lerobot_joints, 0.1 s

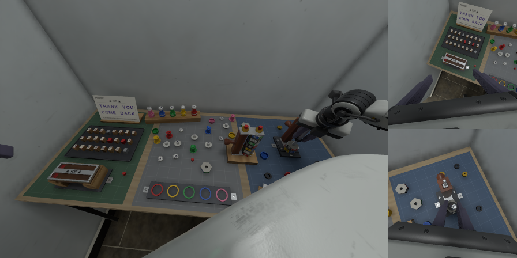R joints 91 118 -104 121 -118 70 68, 264 -611 911, 19 -32 -93, -86 -51 0, 27. L joints 145 71 -119 121 -80 87 47, 428 320 1138, 37 0 -93, 0 -100 0, 128. Torso joints 392. Base. Head -25 48. Camera 142 -33 1360, 61 -28 -74, -42 -91 0
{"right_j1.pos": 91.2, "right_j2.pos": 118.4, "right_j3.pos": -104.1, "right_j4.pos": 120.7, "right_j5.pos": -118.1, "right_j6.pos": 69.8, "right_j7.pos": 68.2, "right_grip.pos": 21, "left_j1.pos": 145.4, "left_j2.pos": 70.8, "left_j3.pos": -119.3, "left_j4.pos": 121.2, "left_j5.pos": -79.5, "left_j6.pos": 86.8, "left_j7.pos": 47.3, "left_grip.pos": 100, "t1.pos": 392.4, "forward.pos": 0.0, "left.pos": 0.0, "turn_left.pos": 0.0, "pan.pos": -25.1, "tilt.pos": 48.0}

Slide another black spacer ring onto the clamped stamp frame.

{"right_j1.pos": 90.3, "right_j2.pos": 116.6, "right_j3.pos": -110.1, "right_j4.pos": 119.2, "right_j5.pos": -122.2, "right_j6.pos": 64.2, "right_j7.pos": 71.7, "right_grip.pos": 0, "left_j1.pos": 145.4, "left_j2.pos": 70.8, "left_j3.pos": -119.1, "left_j4.pos": 121.1, "left_j5.pos": -79.5, "left_j6.pos": 87.0, "left_j7.pos": 47.2, "left_grip.pos": 100, "t1.pos": 391.3, "forward.pos": -0.1, "left.pos": 0.0, "turn_left.pos": 0.0, "pan.pos": -25.0, "tilt.pos": 48.0}
